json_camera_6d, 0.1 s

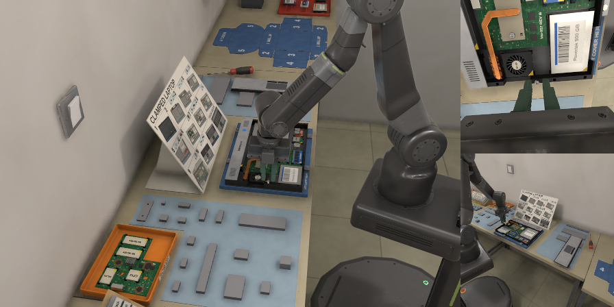R 109 63 1371, 2 80 60, 98 9 -15, 17. Base. Camera 1744, -2 -80 -60
{"arm": {"position": [0.109, 0.063, 1.371], "rotation": [0.177, -0.595, 0.784, 0.984, 0.090, -0.154], "gripper": 0.017}, "base": [0.000, 0.000, 0.000]}

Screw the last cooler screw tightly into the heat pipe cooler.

{"arm": {"position": [0.109, 0.064, 1.371], "rotation": [0.179, -0.598, 0.781, 0.984, 0.091, -0.156], "gripper": 0.017}, "base": [0.000, 0.000, 0.000]}
